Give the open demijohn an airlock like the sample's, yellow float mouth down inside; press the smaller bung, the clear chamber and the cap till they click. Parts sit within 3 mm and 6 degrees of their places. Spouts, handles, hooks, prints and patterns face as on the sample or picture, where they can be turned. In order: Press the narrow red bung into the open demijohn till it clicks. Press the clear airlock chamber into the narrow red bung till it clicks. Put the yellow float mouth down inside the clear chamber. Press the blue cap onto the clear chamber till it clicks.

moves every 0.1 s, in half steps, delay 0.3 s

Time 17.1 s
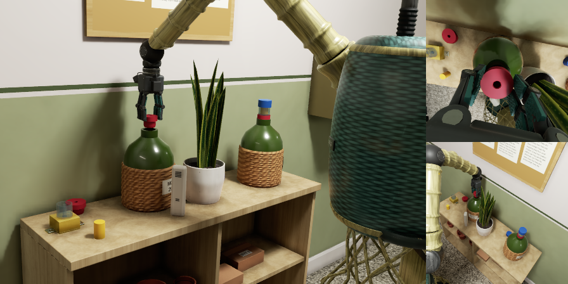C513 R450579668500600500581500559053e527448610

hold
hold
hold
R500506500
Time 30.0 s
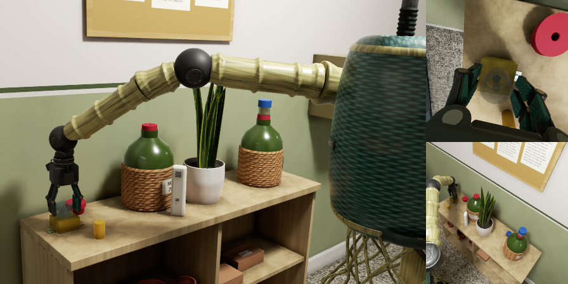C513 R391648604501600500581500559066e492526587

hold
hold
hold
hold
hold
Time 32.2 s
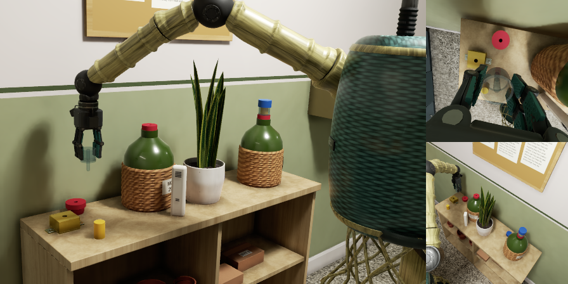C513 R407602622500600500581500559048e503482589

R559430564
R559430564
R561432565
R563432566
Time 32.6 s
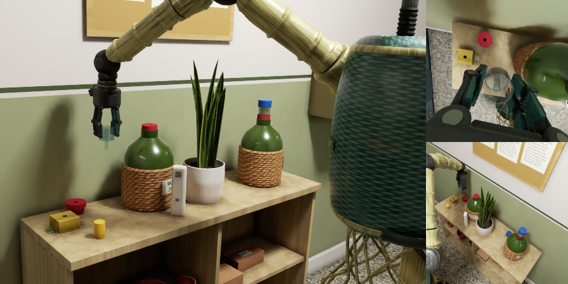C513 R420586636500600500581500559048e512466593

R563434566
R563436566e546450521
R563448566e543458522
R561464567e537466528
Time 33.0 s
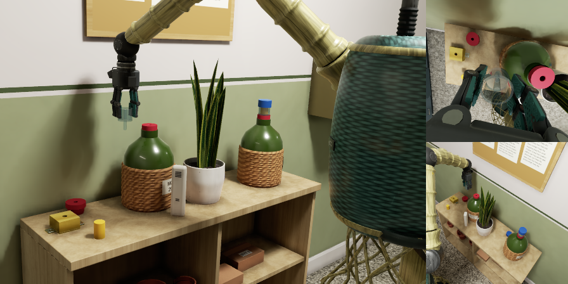C513 R433572650500600500581500559048e522453599

R551488557
R537508543
R521526525
R505526508
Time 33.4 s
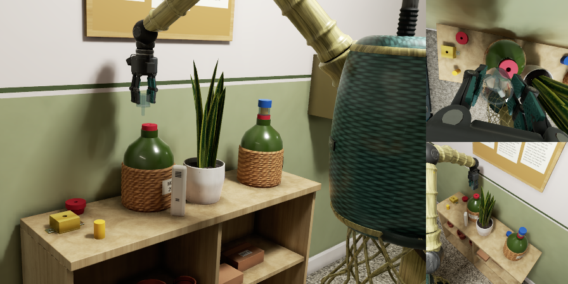C513 R446562664500600500581500559048e531443605

R500516500502500501500
R501504498
hold
hold
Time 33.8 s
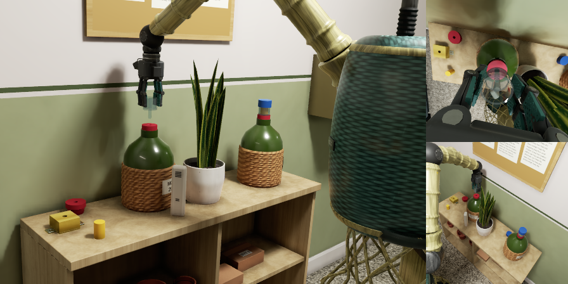C513 R450566668500600500581500559048e532442609

R501508498
R501514498
R500518500
R500518500
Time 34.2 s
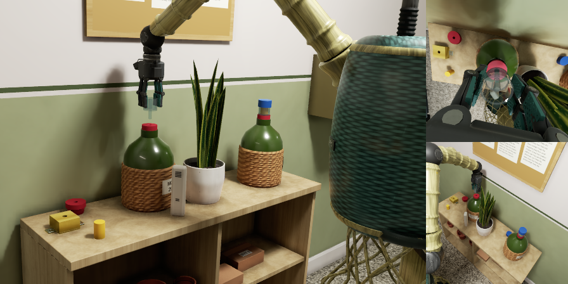C513 R450567668500600500581500559048e532443609

R501522498
R501520498
R500512500
hold
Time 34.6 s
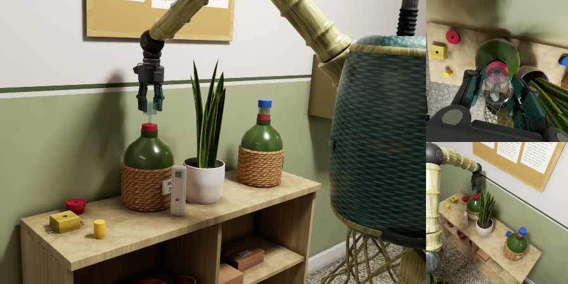C513 R450571668500600500581500559048e531444610

hold
hold
R501506498
R501514498
R500522500
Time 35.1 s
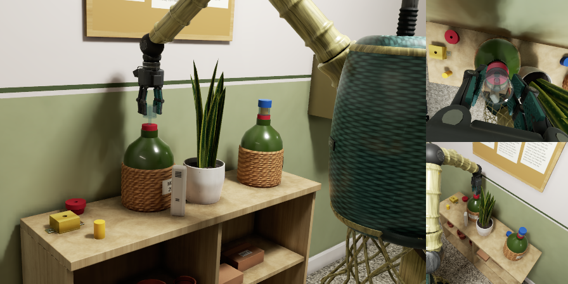C513 R450573668500600500581500559048e530445611

R500524500
R500524500
R501520498
R501518498
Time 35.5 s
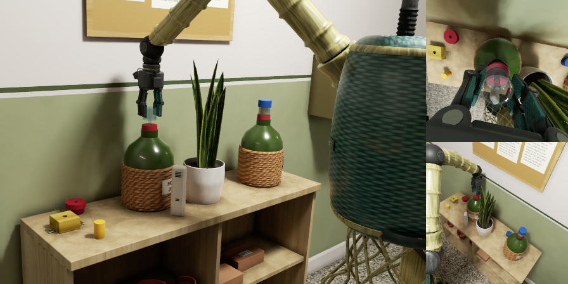C513 R450576668500600500581500559048e528446611

R500516500
R500518500
hold
hold
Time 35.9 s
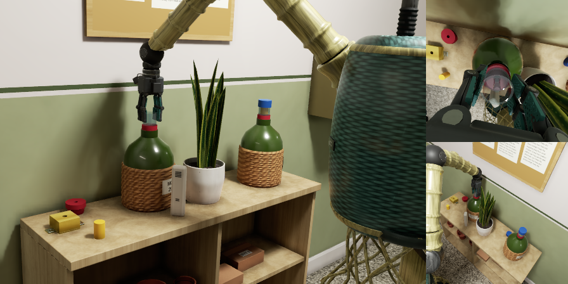C513 R450580668500600500581500559048e527448612

R498526499
R498534499
R498540499
R497546501
R497544501
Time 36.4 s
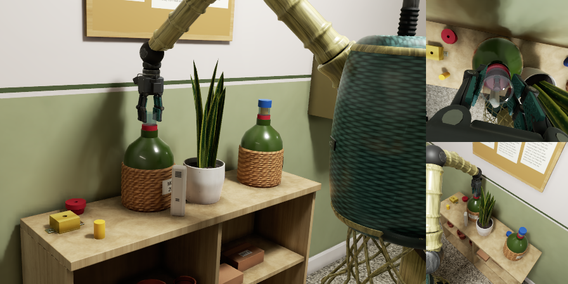C513 R450580668500600500581500559048e526448612

hold
hold
R497522501
R500512500
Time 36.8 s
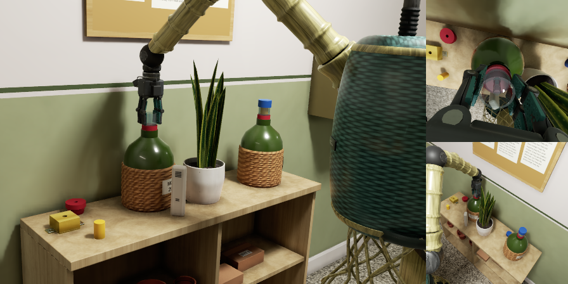C513 R450582668500600500580500559048e525449613

R500504500
R500498500
R500496500
hold
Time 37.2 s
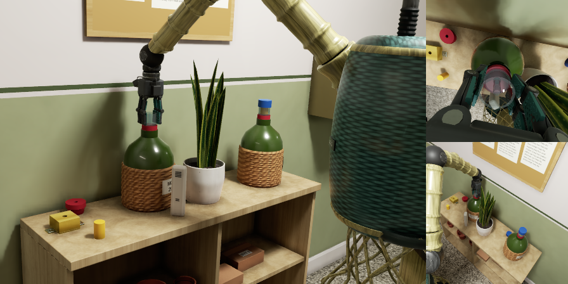C513 R450582668500600500581500559048e526449613

hold
hold
R500500500500500500521
hold
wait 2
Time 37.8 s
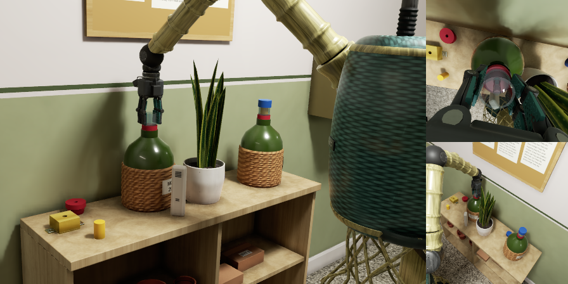C513 R450582668500600500581500559048e526449613

hold
hold
R501486498
R501470498
R501446498
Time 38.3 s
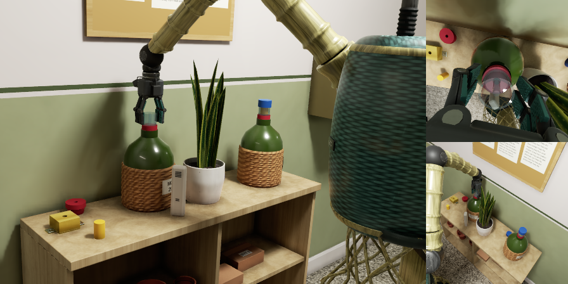C513 R450582669500600500581500559069e526449613

R503428492e525472477
R498424476e528472465
R495436456500500500497e524476458
R487460436
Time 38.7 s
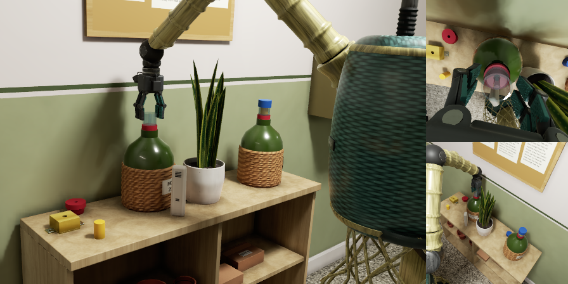C513 R450577668500600500581500559069e528446612

R481484423500500500497
R474516414
R469538410
R465554409
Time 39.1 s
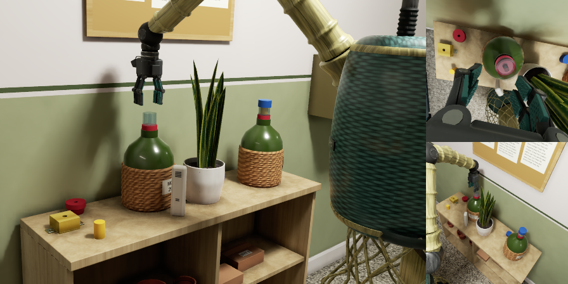C513 R449563660500600500581500559066e534441603

R465560410500500500496
R468568414
R470572419
R472576424e463548461
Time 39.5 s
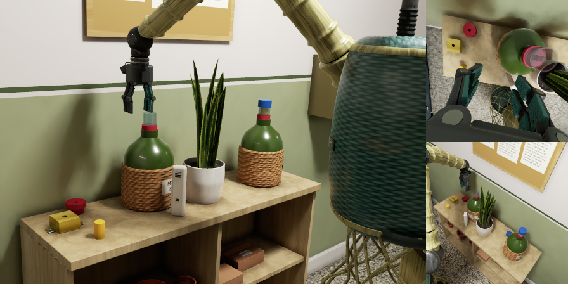C513 R442570641500600501581500559064e530445592

R473582428498500499497e462552463
R474586431
R474588431
R476586432e468548495
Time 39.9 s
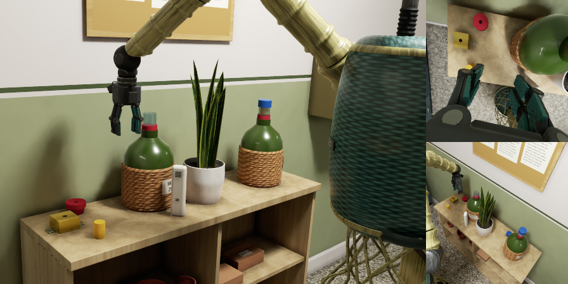C513 R436585624500600501581499559060e523454583

R477584430499500502496e469548497
R475584433e468554488
R477586434e466558494
R478592439e467562498
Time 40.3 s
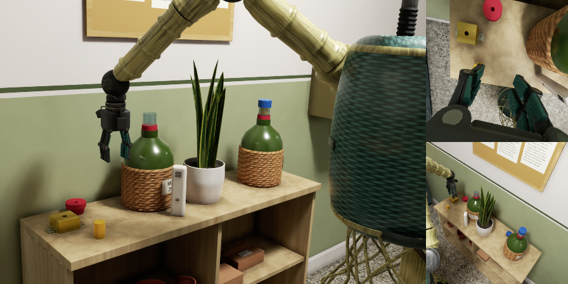C513 R430604609501600500581499559057e515466578

R482596451
R488594468
R494584481
R497562490
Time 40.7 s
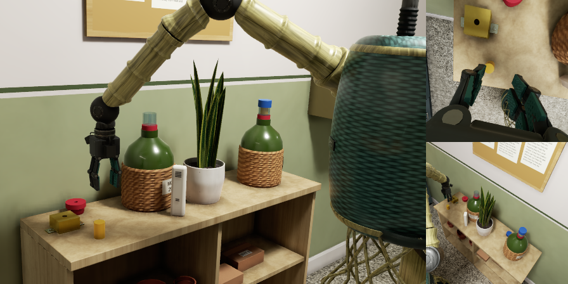C513 R425623595501600500581499559053e507479576

R499538497
R500516500
R502504501
hold
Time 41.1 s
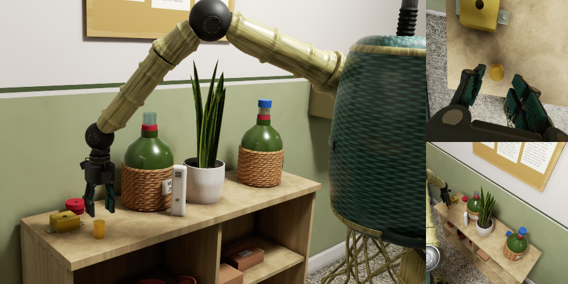C513 R423641590501600500581499559053e501492575

hold
R500512500
R500524500
R499532502
